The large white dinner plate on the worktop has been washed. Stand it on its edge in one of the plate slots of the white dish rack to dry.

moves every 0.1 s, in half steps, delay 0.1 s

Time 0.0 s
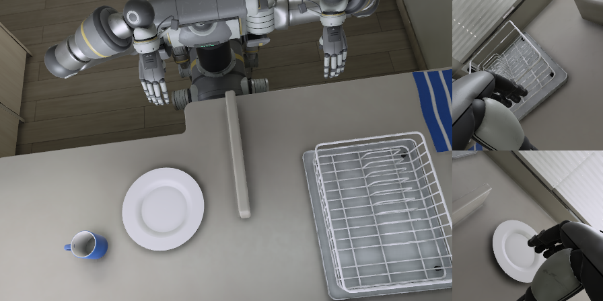C570 R437713373500600500511500401081t513490603i518589604m503590605r489590602l476588586e364706392 L550728397500600500489500599081t513510603i518411604m503411605r489410602l476412586e588740459

hold
R492500501498500500500 L492500495t500497501i500503501m500504500r500504500l500503501
R477500506494500499500 L481500486498500500500t500493501i500507501m500507500r500507500l500505503
R455500509488500499500 L461500471494500499500t500490501i500510501m500510500r500510500l500507504
R434500515482500498500 L442502457492500499500t500489500i500511500m500511500r500511500l500506503
R415500519478500498500 L426502445490500499500t500489500i500510500m500511500r500511500l500506503
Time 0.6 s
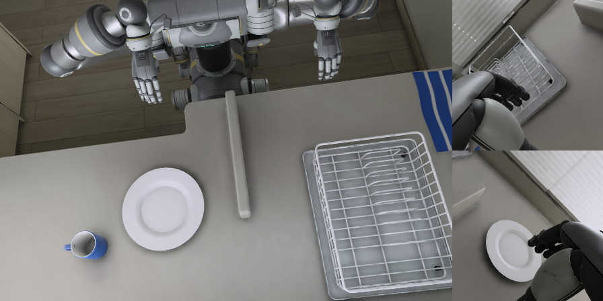C570 R428712374501600491511491401081t513490603i518589604m503590605r489590602l476588586e356710397 L543729391500600496489504599067t513500605i518422606m503421605r490420602l477419589e588738452

R401500521474500497500 L416502438490498499500t500489500i500510500m500511500r500511500l500507502
R395502522472500497500 L411502436488498499500t500489500i500511500m500511500r500511500l500509502e474462411
R393502522472500497500 L409504435488500499500t500494500i500502500m500501500r500505500l500508501
R397500523472500497500e431582579 L411502436486500498500t501480497i500509499m500504499r500505500l500507500
R403500521474500497500e442580590 L411504434488498499500t500499500i500502500m500502500r500502500l500501500
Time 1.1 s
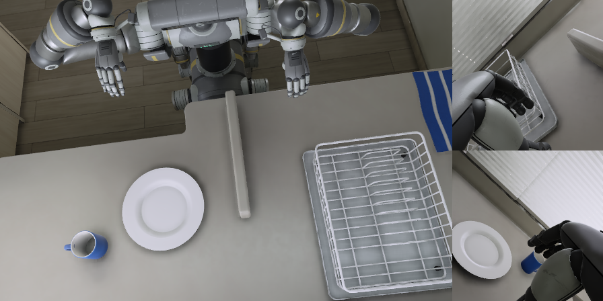C570 R401712379504594466510466406081t513490603i518589604m503590605r489590602l476588586e334728416 L519729374502599486488514598040t513485604i518433605m503431605r490433602l477431592e580729428

R418502517478500500500e451570593 L411502434488498499500t500499500i500504500m500505500r500503500l500503500
R436502513482500498500e469554583 L411502434488500499500t500498500i500503500m500502500l500503500
R459500507488500499500 L411504434488500499500t500502500i500501500m500502500
R479500504 L411504436488500499500
R492500501 L408506441486500498500
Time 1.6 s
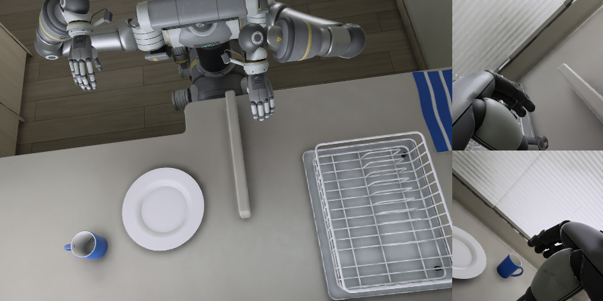C570 R386713382505588454510453412081t513490603i518589604m503590605r489590602l476588586e326741435 L495730356504597476488524596033t513483604i518438605m503436605r490436602l477435592e563722405

R498500500 L405508451486498498500e423482437
L400510463486498498500e416478444
L394510474484500498500e409478450
L391514482484500498500e405486451
L391516484486498498500e400488457
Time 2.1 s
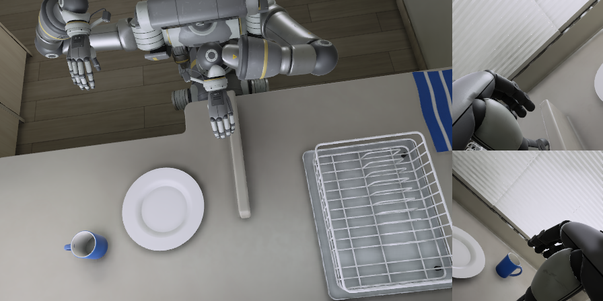C570 R386713382505589454510453412081t513490603i518589604m503590605r489590602l476588586e326741435 L467732346506593463487537592035t513485604i518437605m503436605r490436602l477435592e540717390

L391516486486498498500e397488464
L390514490484500498500e394490472
R500500502 L391516488484500498500e394496478
L393518486484500498500e393500484
L401526489486500498500e400500493
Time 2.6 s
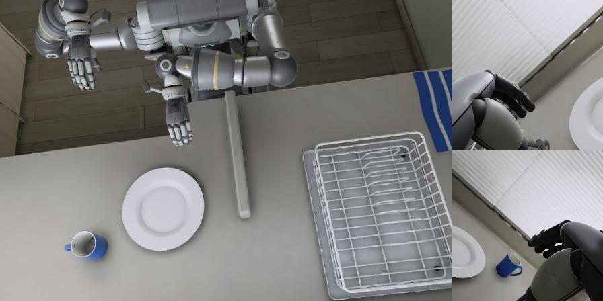C570 R385713382505589454510454412081t513490603i518589604m503590605r489590602l476588586e326741435 L438737342508587451487550586035t513485604i518437605m503436605r490436602l477435592e511715383

L413536490486500498500e409500500
L430548492488500499500e426510500
L448566494490500499500e442530494
L462578494492500499500e455538491
L470580497492500499500e463548488
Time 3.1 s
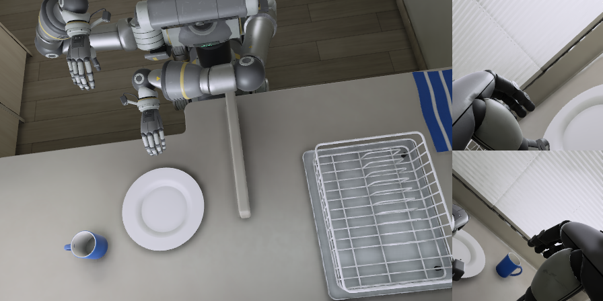C570 R386713382505589454510454412081t513490603i518589604m503590605r489590602l476588586e326741436 L420752339510581443487558580035t513485604i518437605m503436605r490436602l477435592e493720382

L476568497494500499500e472560485
L482556498496500500500e481562486
L490536499e489548491
L494518501498500500500e494532495
L498506500e498518498
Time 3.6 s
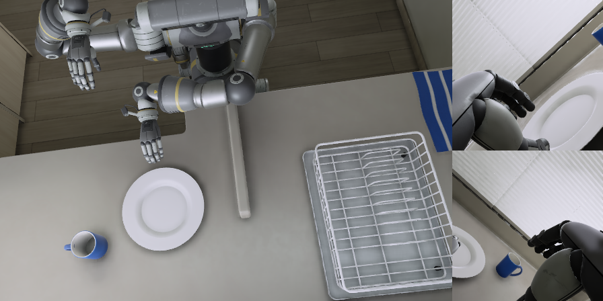C570 R385712382505588454510453412081t513490603i518589604m503590605r489590602l476588586e326741435 L416764339510579440488561578035t513485604i518437605m503436605r490436602l477435592e488733379

hold
hold
hold
hold
Le498486504
Le495464509
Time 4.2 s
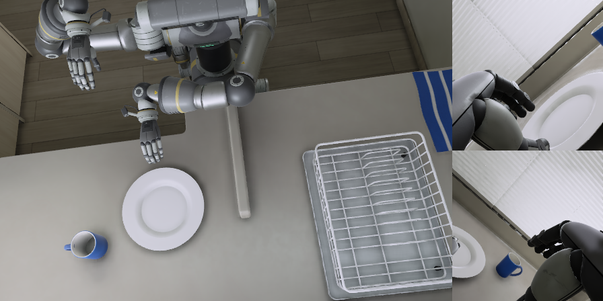C570 R386713382505589454510453412081t513490603i518589604m503590605r489590602l476588586e326741435 L416764339510579439488561578035t513485604i518437605m503436605r490436602l477435592e488733379

Le490450513
Le488446517
Le488454517
hold
L500500502
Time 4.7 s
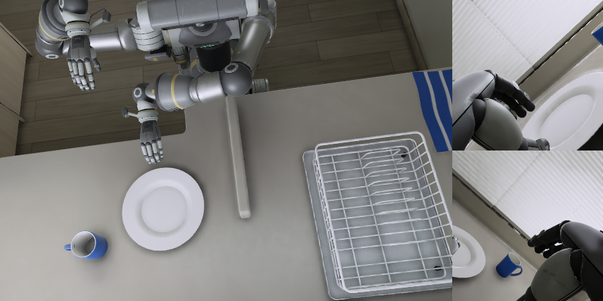C570 R385713382505589454510453412081t513490603i518589604m503590605r489590602l476588586e326741435 L416764339510579439488562578035t513485604i518437605m503436605r490436602l477435592e485722382

hold
hold
hold
L502512500e501518494
L502530498e504540486
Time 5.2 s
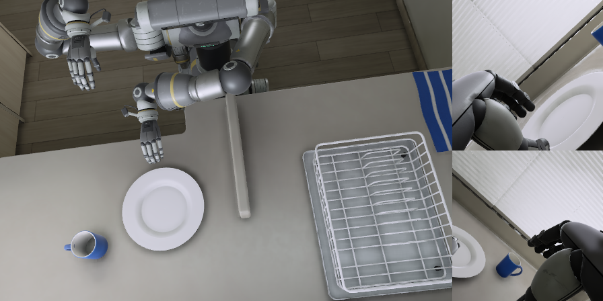C570 R385712382505588454510453412081t513490603i518589604m503590605r489590602l476588586e326741435 L416765339510579439488562578035t513485604i518437605m503436605r490436602l477435592e486724382

L503548494500500502500e506562481
L503554490e508574481
L504550486e508572485
L504544482e507562491
L504536478e509554493
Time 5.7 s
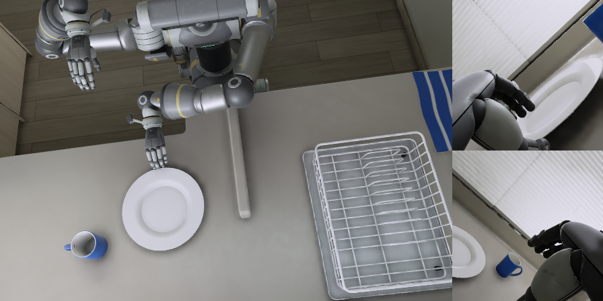C570 R386713382505589454510453412081t513490603i518589604m503590605r489590602l476588586e326741435 L417777337510579439487561578035t513485604i518437605m503436605r490436602l477435592e488741378

L505526474e509546495
L505514472e510540497
L505506472e508534499
L505504472e508528499
L505504470e506522499
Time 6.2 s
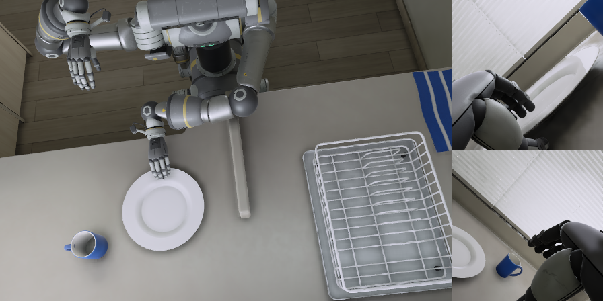C570 R386712382505588454510453412081t513490603i518589604m503590605r489590602l476588586e326741436 L418781330510579439487562578034t513484604i518437605m503436605r490436602l477435592e490750377

L504514480e504524498
R504500498 L502502500500500500500
hold
hold
R502498498 L502500502500500500500
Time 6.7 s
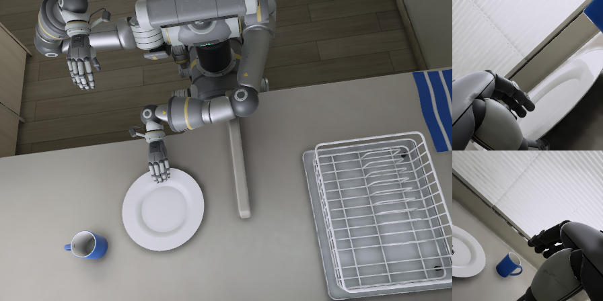C570 R385713382505589454510454412081t513490603i518589604m503590605r489590602l476588586e326741436 L418780327509578438487563577035t513485604i518437605m503436605r490436602l477435592e490750377

hold
L502502496500500500500
hold
L502504498
L502504496t500498500
Le498488500
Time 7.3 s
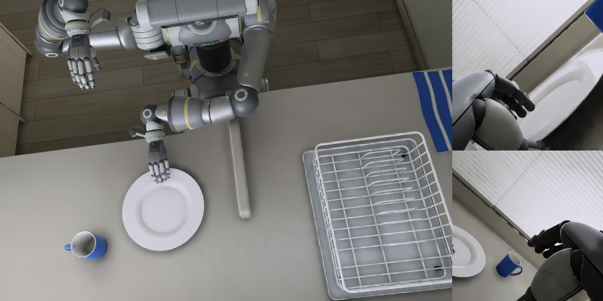C570 R385713383505589454510454412081t513490603i518589604m503590605r489590602l476588586e326741436 L418779327509578438487563576037t513486604i518437605m503436605r490436602l477435592e490750377

Le496480502
Le498474502
hold
hold
hold
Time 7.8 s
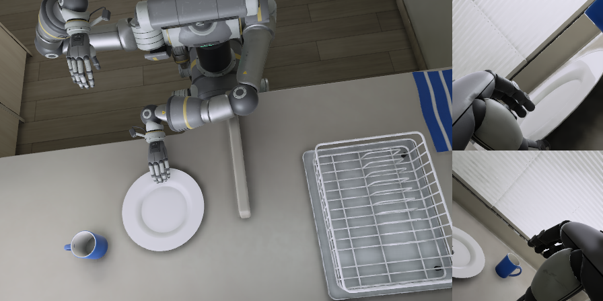C570 R386712382505588454510453412081t513490603i518589604m503590605r489590602l476588586e326741435 L418780327509578438487563577037t513486604i518437605m503436605r490436602l477435592e490747377

hold
L500500500500500500500
Lt500497500e498490500
L500502500e492464503
Le485442508
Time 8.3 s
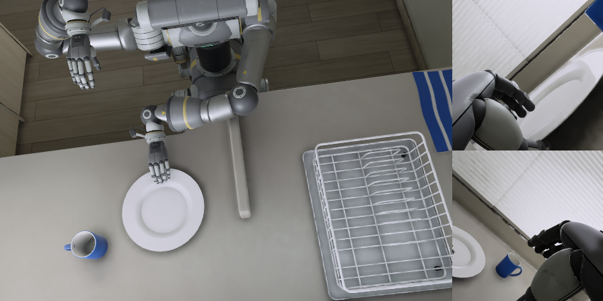C570 R386712382505588454510453412081t513490603i518589604m503590605r489590602l476588586e326741435 L418779327509578438487563576036t513486604i518437605m503436605r490436602l477435592e489743377

Le478432514
Lt500497500e476434517
Le471436521
Le469438525
Le476458519
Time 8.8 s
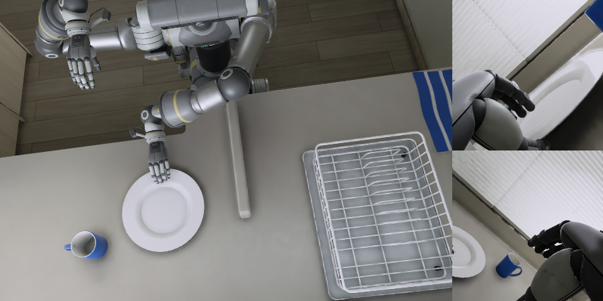C570 R386712382505588454510453412081t513490603i518589604m503590605r489590602l476588586e326741435 L418779327509577437487563576035t513485605i518437605m503436605r490436602l477435592e482726382

hold
hold
L500510496504500498500i500501500m500501500r500501500l500501500
L503518492t500499500i500505500m500504500r500505500l500504500e507520491
L503516488504500500500m500505500l500505500e511526487
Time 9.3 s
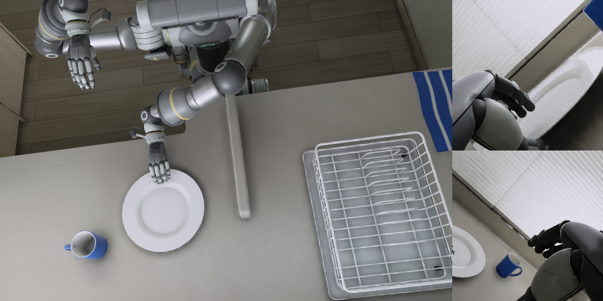C570 R385712383505588454510453412081t513490603i518589604m503590605r489590602l476588586e326741435 L418781326510578439487562577033t513484605i518439605m504437605r490437602l477436592e481725383

L504510484t500501500i500505500m500505500r500505500l500505500e511522489
Li500505500m500505500r500505500l500505500e507512495
L501504494i500505500m500505500r500505500l500505500
Li500505500m500505500r500505500l500505500
Li500505500m500505500r500505500l500505500
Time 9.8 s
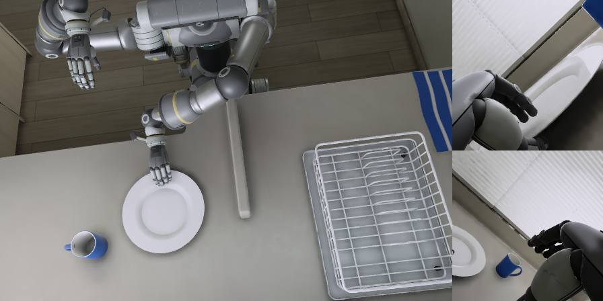C570 R386712383505588454510453412081t513490603i518589604m503590605r489590602l476588586e326741435 L419782324510579440487561578024t513483604i518447605m504445605r490445602l477444592e483728381

Li500505500m500505500r500505500l500505500
Li500506500m500505500r500505500l500505500
Li500506500m500505500r500505500l500505500
L500502498i500506500m500505500r500505500l500505500e507512495
Li500503500m500505500r500505500l500505500e509518493
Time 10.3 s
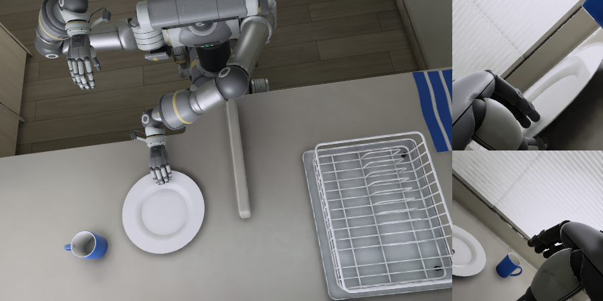C570 R385712382505589454510453412081t513490603i518589604m503590605r489590602l476588586e326741435 L419781324510579440487561578017t513483604i518454606m504453605r490454602l477452592e483729381

Li500500499m500505500r500505500l500505500e509516495
L500500500t500488498i499507497m500502499r500506500l500506500e509516495
Lt502471491i499516493m500505496e509516495
Lt505458481i498522489m501509494r501507497
L502500500t505459480m501510494r502510495e507512495
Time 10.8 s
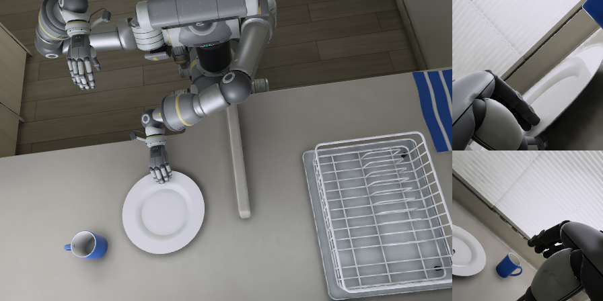C570 R386712382505588454510453412081t513490603i518589604m503590605r489590602l476588586e326741435 L419781324510578439487562577008t513477603i515457605m504455605r489455604l477459592e485732380

L502502498502500500500t505464482i501522488m501511493r503512494e509512495
Lt503469485i499523487m500513492r502513493
hold
Lm498513492
L502508498
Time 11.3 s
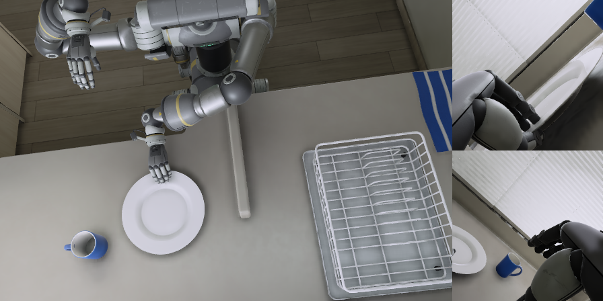C570 R385712383505588454510453412081t513490603i518589604m503590605r489590602l476588586e326741435 L419780324511576436489565575006t513474602i517457605m501455605r486456603l477459592e485733379

L502498498r505513494
L503486494e515506496
L503470492t502469486r505514493e521508494
L503454490e523506494
L501442488t501472487r502511494e523506494
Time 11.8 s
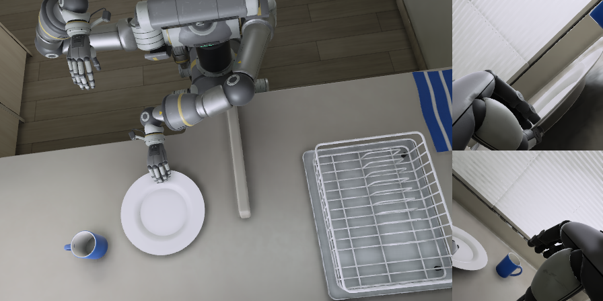C570 R386712382505589454510453412081t513490603i518589604m503590605r489590602l476588586e326741435 L419773323511577437488564576001t514471602i517458605m504457604r493460601l477459592e488734379

L501432488r498505496e519510494
L501426488506500503500m500508495e515508496
L503420488506500503500t502468484i497524486m501510496r500503498l500501500e508492501
L503410488506500503500i497523487e503464506
L501400490508500501500t503467482e496442514
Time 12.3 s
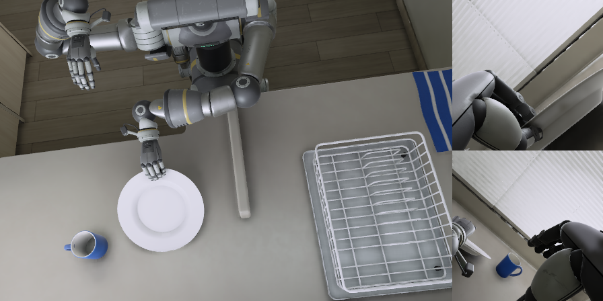C570 R386712382505588454510453412081t513490603i518589604m503590605r489590602l476588586e326741435 L420753319510580441487560579000t513471603i517462604m503461603r490462600l477460592e492732378

L501394490510500501500e492438517
R500500500 L503390490510500503500e492440519
L511392493510500501500e495432526
L521394496510500501500e501430528
L534392504506500499500t504466481m502508495r501505497l501502499
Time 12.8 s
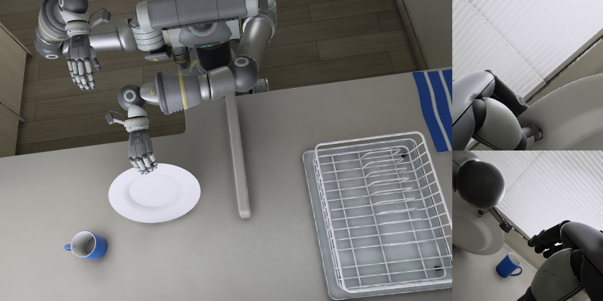C570 R385712382505588454510453412081t513490603i518589604m503590605r489590602l476588586e326741435 L423723317509586450487551585000t513471603i518462604m503462603r490462600l477459592e490715384

L544396507504502498500e520450520
L553406508504502496500e533442528
L563412511502502496500e543444527
L573420516502502496500e552460520
L583434515502502496500e563478511
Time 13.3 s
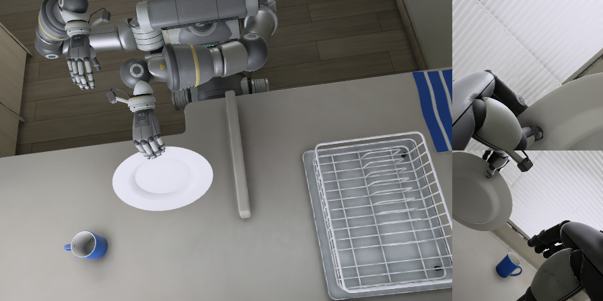C570 R385712382505588454510453412081t513490603i518589604m503590605r489590602l476588586e326741435 L437701320510588453490548587000t513471603i518462604m503462603r490462600l477461591e500702390

L591444518503502494500
L595454519505502494500
L598462519504502496500t503467481r501504499
L600472521502502496500
L604482522502502496500e585514510
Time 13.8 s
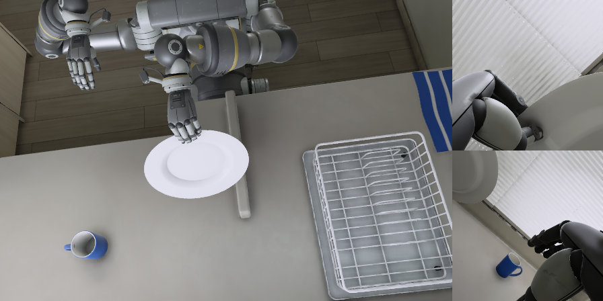C570 R386712382505589454510453412081t513490603i518589604m503590605r489590602l476588586e326741435 L466690325513589456494545589000t513471603i518461604m503462603r490463601l477461591e521700393

L606490522504502496500r502505498l500501500e585522514
L606496520504502496500
L606492524502502496500
L606494526503502494500
L606498520505502494500
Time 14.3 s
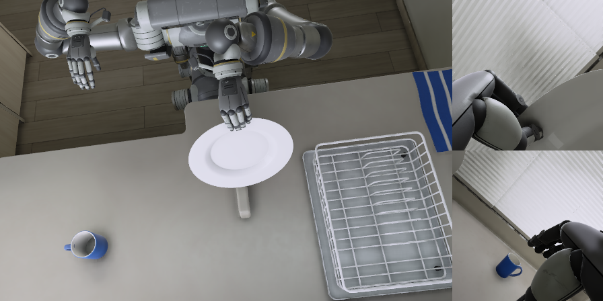C570 R386712382505588454510453412081t513490603i518589604m503590605r489590602l476588586e326741435 L492689331515590459497542591000t513471603i518461604m503462603r491463601l477461592e544706399

L606498520504502496500e570518538
L606496522502502496500e568520542
L606494526502502496500e562522541
L604496524504502496500e556520542
L604498522504502496500e552524542
